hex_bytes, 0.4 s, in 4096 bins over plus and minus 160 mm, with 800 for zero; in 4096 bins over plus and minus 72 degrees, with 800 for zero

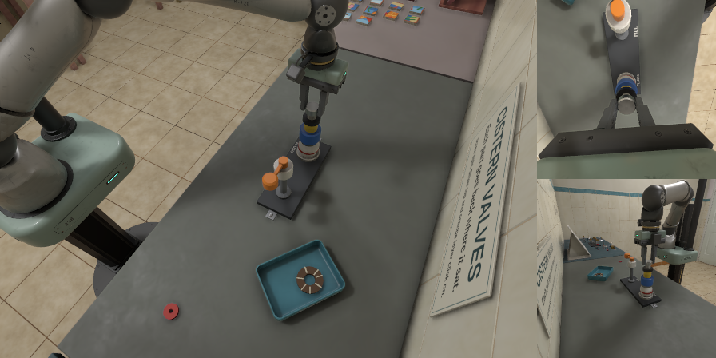R 81 464 503, 0 100 0, -87 0 49, 32. Camera 646, -4 83 55, 100 4 0

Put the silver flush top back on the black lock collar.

8097FE8F1800800800CCD
